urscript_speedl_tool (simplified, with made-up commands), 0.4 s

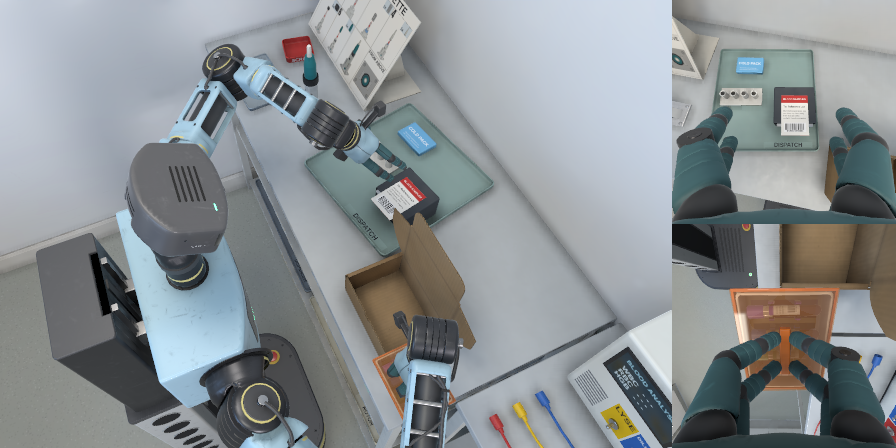R 143 997 263, 0 100 1, 90 0 43, 7, tips 19 -10 130, 19 13 130, -19 13 130, -19 -10 130. L 88 906 720, 49 80 34, 57 0 -82, 108, tips 19 62 131, 19 -62 131, -19 -62 131, -19 62 131. Base. Camera 1174, 0 86 51, 100 0 0

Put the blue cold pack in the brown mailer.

right: speedl(in_tool([0.000, 0.000, 0.000, 0.00, 0.00, 0.00]), a=5)
right: rq_move(255)
right: set_thumb([0.000, 0.000, 0.000])
right: set_index([0.000, 0.000, 0.000])
right: set_middle([0.000, 0.000, 0.000])
right: set_ring([0.000, 0.000, 0.000])
left: speedl(in_tool([0.071, -0.093, 0.201, -0.01, 0.01, 0.02]), a=5)
left: rq_move(8)
left: set_thumb([0.000, 0.000, 0.000])
left: set_index([0.000, 0.000, 0.000])
left: set_middle([0.000, 0.000, 0.000])
left: set_ring([0.000, 0.000, 0.000])
set_base([0.000, 0.000, 0.000])
